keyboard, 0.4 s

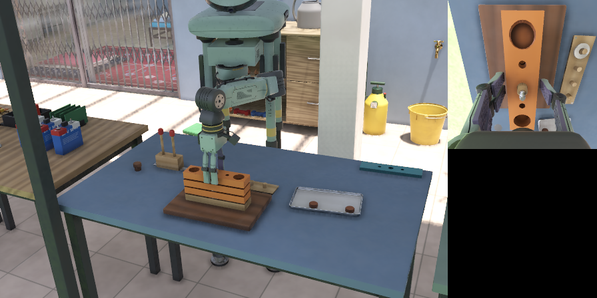R -65 702 1355, 0 100 0, 42 0 91, 64. Base. Camera 826, -2 42 91, 100 6 0

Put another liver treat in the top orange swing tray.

> r40
